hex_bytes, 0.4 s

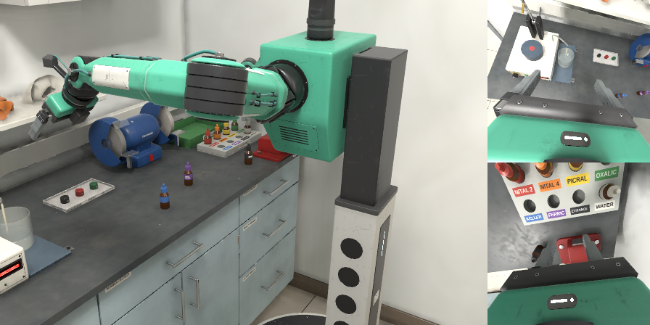R 23 681 2092, 0 100 0, 53 0 85, 56. L -444 405 1158, -59 71 39, 54 -1 84, 110. Base. Camera 832, 0 39 92, 100 -1 0

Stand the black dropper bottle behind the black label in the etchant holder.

5D54757D58008008007E5800800800800800800000800800800
